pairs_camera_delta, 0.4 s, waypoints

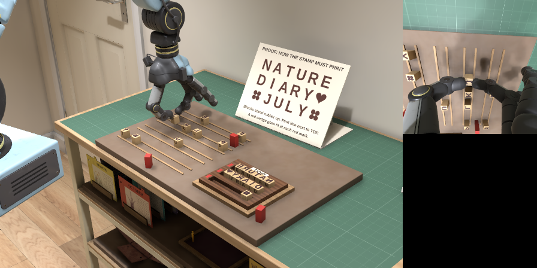R -73 -52 1510, 8 88 48, 76 -36 54, 11, tips 0 -20 158, 30 114 165, 0 14 160, -30 117 164. Camera 695, -5 -89 -46

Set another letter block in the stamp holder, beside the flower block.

position x=+26 y=+3 z=-74 grip=-4 thumb thumb_x=+0 thumb_y=+1 thumb_z=+0 index index_x=+0 index_y=-1 index_z=+1 middle middle_x=+0 middle_y=-3 middle_z=+0 ring ring_x=+0 ring_y=-4 ring_z=+3
